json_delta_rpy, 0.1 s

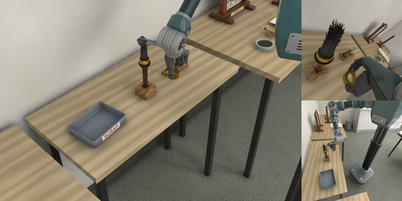R 426 -246 119, -1 0 -100, 9 -100 0, 38, tips 14 20 124, 24 73 125, 6 74 125, -10 43 56, -22 42 51. Base. Camera 129 788 892, 27 -71 -65, -94 -33 -3

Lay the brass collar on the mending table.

{"arm": {"position": {"x": -0.5, "y": 0.3, "z": -17.4}, "rotation": {"roll": 0.1, "pitch": 0.0, "yaw": 4.8}, "grip": 0.24}}
